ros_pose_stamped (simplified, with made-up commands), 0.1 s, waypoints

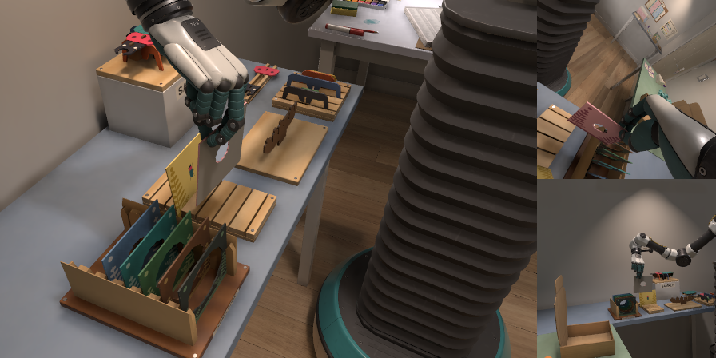R 487 -347 219, 18 0 -98, 0 100 0, 0, tips 15 40 123, 24 52 125, 6 53 124, -10 41 57, -21 41 51. Base. Camera 866 -88 540, -68 -32 -65, -46 89 4
pose: {position: {x: 0.4870, y: -0.3468, z: 0.2192}, orientation: {x: -0.002, y: 0.996, z: 0.002, w: 0.089}}
gripper: {position: 0.0000}
thumb: {thumb_x: 0.0146, thumb_y: 0.0401, thumb_z: 0.1235}
index: {index_x: 0.0236, index_y: 0.0518, index_z: 0.1255}
middle: {middle_x: 0.0060, middle_y: 0.0526, middle_z: 0.1242}
ring: {ring_x: -0.0102, ring_y: 0.0405, ring_z: 0.0567}
little: {little_x: -0.0214, little_y: 0.0406, little_z: 0.0513}
base: {forward: 0.0000, left: 0.0000, turn_left: 0.000}

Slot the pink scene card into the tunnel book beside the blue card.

pose: {position: {x: 0.5030, y: -0.3592, z: 0.2283}, orientation: {x: 0.202, y: 0.975, z: -0.013, w: 0.089}}
thumb: {thumb_x: 0.0169, thumb_y: 0.0549, thumb_z: 0.1174}
index: {index_x: 0.0217, index_y: 0.0444, index_z: 0.1224}
middle: {middle_x: 0.0055, middle_y: 0.0477, middle_z: 0.1218}
ring: {ring_x: -0.0102, ring_y: 0.0415, ring_z: 0.0563}
little: {little_x: -0.0210, little_y: 0.0406, little_z: 0.0511}
base: {forward: -0.0001, left: -0.0007, turn_left: 0.001}
